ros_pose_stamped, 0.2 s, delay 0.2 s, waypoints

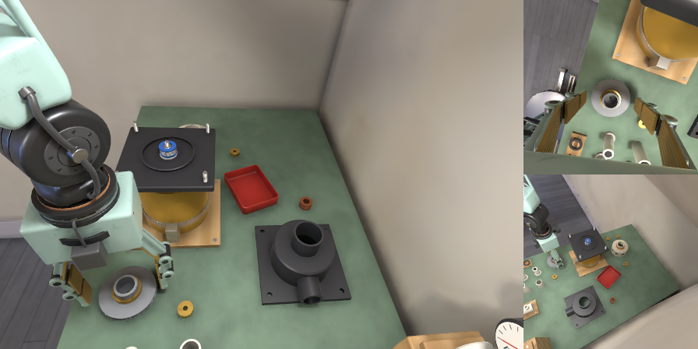R 510 -411 43, 0 0 -100, 19 -98 0, 118. Camera 250 -584 581, 70 -14 -70, -10 -99 9
pose: {position: {x: 0.5097, y: -0.4113, z: 0.0429}, orientation: {x: -0.996, y: -0.095, z: 0.001, w: 0.001}}
gripper: {position: 0.1183}

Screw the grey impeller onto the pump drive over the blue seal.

pose: {position: {x: 0.5097, y: -0.4113, z: 0.0269}, orientation: {x: -0.996, y: -0.093, z: -0.001, w: 0.000}}
